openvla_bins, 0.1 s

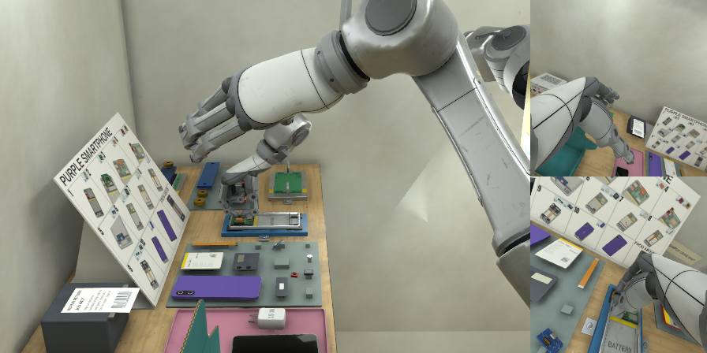R -57 89 1445, 0 97 26, -99 -4 15, 0, tips 18 40 123, 19 62 124, 7 48 72, -11 44 64. L -30 -64 749, -31 33 89, 88 -24 40, 104, tips 9 10 133, 25 -112 135, 7 -113 135, -11 -113 131. Base. Camera 653, -4 -93 -36

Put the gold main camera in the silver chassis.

126 130 131 128 125 128 0 128 128 128 128 128 128 128 128 128 128 128 128 128 128 128 128 128 128 255 128 128 128 128 128 128 128 128 128 128 128 128 128 128 128
